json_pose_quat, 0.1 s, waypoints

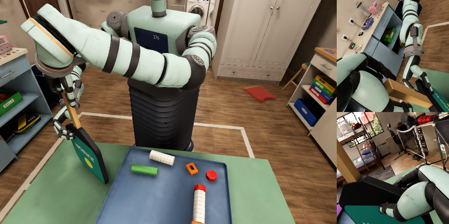R 588 67 186, 5 94 -34, 100 -5 0, 8, tips 14 28 105, 19 48 105, 2 49 105. L 591 100 332, 0 0 -100, 4 100 0, 28, tips 12 -10 105, 13 -66 106, 6 -36 58. Base. Camera 756 525 599, -66 -43 -62, -57 82 5
{"right": {"position": [0.588, 0.067, 0.186], "rotation": [0.396, -0.593, -0.564, -0.417], "gripper": 0.008, "thumb": [0.014, 0.028, 0.105], "index": [0.019, 0.048, 0.105], "middle": [0.002, 0.049, 0.105]}, "left": {"position": [0.591, 0.100, 0.332], "rotation": [0.001, 0.019, 1.000, 0.000], "gripper": 0.028, "thumb": [0.012, -0.010, 0.105], "index": [0.013, -0.066, 0.106], "middle": [0.006, -0.036, 0.058]}, "base": [0.000, 0.000, 0.000]}

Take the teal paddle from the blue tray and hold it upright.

{"right": {"position": [0.588, 0.067, 0.184], "rotation": [0.393, -0.596, -0.561, -0.420], "gripper": 0.000, "thumb": [0.016, 0.060, 0.088], "index": [0.016, 0.026, 0.094], "middle": [0.004, 0.037, 0.099]}, "left": {"position": [0.591, 0.100, 0.334], "gripper": 0.032, "thumb": [0.013, -0.009, 0.105], "index": [0.013, -0.070, 0.106], "middle": [0.005, -0.037, 0.064]}}
